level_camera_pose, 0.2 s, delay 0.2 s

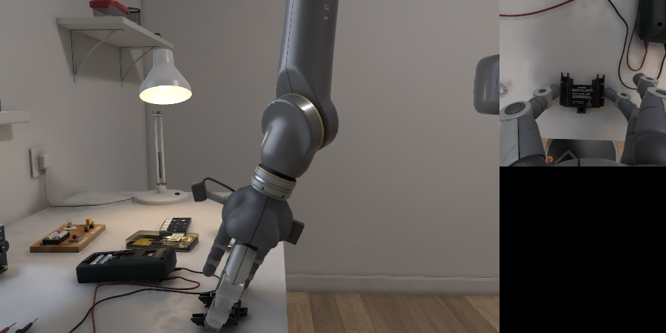R -43 285 606, -40 92 3, 5 -1 100, 78, tips 0 -52 176, 30 94 176, 0 49 178, -30 97 175. Camera 313, 0 15 99, 100 0 0
R489571402460592503505499600078t500500500i500500500m500500500r500500500

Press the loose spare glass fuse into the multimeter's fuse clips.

R489572402460592501505501600079t500502500i500501500m500502500r500499500
